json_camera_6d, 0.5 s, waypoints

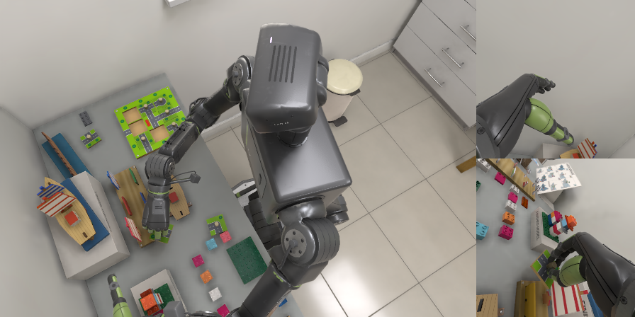R -242 223 993, -25 60 76, 11 80 -60, 8, tips 15 34 124, 24 57 125, 6 56 125, -10 42 57, -22 41 52. L -273 261 567, -76 -44 48, 65 -56 51, 96, tips 15 12 123, 21 -106 124, 4 -106 125, -13 -107 122, -28 -104 102. Base. Camera 1136, 0 -38 -93
{"right": {"position": [-0.242, 0.223, 0.993], "rotation": [0.963, 0.066, 0.260, 0.106, 0.796, -0.596], "gripper": 0.008, "thumb": [0.015, 0.034, 0.124], "index": [0.024, 0.057, 0.125], "middle": [0.006, 0.056, 0.125], "ring": [-0.010, 0.042, 0.057], "little": [-0.022, 0.041, 0.052]}, "left": {"position": [-0.273, 0.261, 0.567], "rotation": [-0.046, -0.702, -0.711, 0.649, -0.562, 0.513], "gripper": 0.096, "thumb": [0.015, 0.012, 0.123], "index": [0.021, -0.106, 0.124], "middle": [0.004, -0.106, 0.125], "ring": [-0.013, -0.107, 0.122], "little": [-0.028, -0.104, 0.102]}, "base": [0.000, 0.000, 0.000]}

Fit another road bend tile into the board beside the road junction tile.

{"right": {"position": [-0.282, 0.112, 1.006], "rotation": [0.952, 0.233, 0.198, -0.071, 0.798, -0.599], "gripper": 0.000, "thumb": [0.015, 0.041, 0.122], "index": [0.023, 0.053, 0.124], "middle": [0.006, 0.054, 0.124], "ring": [-0.010, 0.043, 0.056], "little": [-0.022, 0.041, 0.052]}, "left": {"position": [-0.273, 0.261, 0.567], "rotation": [-0.046, -0.703, -0.710, 0.648, -0.562, 0.514], "gripper": 0.096, "thumb": [0.015, 0.012, 0.123], "index": [0.021, -0.106, 0.124], "middle": [0.004, -0.106, 0.125], "ring": [-0.013, -0.107, 0.122], "little": [-0.028, -0.104, 0.102]}, "base": [0.000, 0.000, 0.000]}
